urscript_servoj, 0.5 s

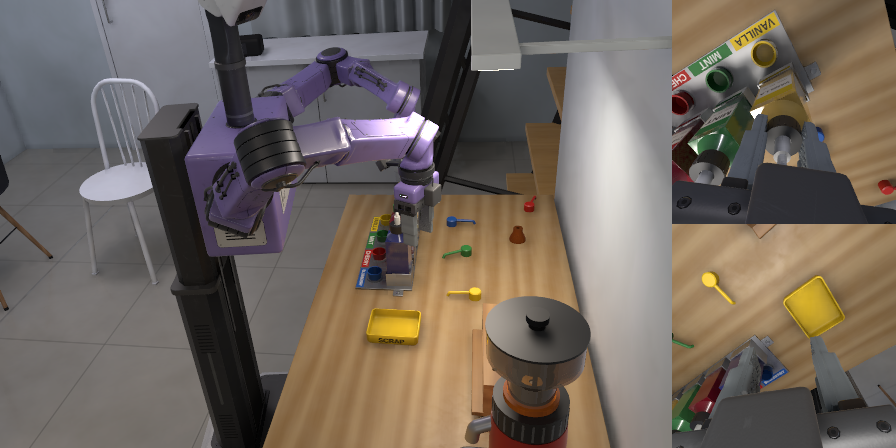R joints 153 43 37 120 -28 -85 108, 419 -200 231, 0 0 -100, -56 -83 0, 50. L joints 107 62 76 125 -49 -105 -132, 412 209 158, 0 0 -100, 73 68 0, 32. Torso joints 705. Base. Camera 370 -1279 905, -9 86 -51, 99 5 -10
servoj([2.6735, 0.7499, 0.6461, 2.0903, -0.4948, -1.4787, 1.8899]) # right
rq_move(119) # right
servoj([1.8698, 1.0800, 1.3338, 2.1736, -0.8618, -1.8344, -2.3063]) # left
rq_move(168) # left
set_torso([0.705])
set_base([0.000, 0.000, 0.0000])

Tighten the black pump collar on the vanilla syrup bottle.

servoj([1.8465, 1.0805, 1.3584, 2.1734, -0.8630, -1.8464, -2.5579]) # left
rq_move(255) # left
set_base([0.000, 0.000, -0.0002])
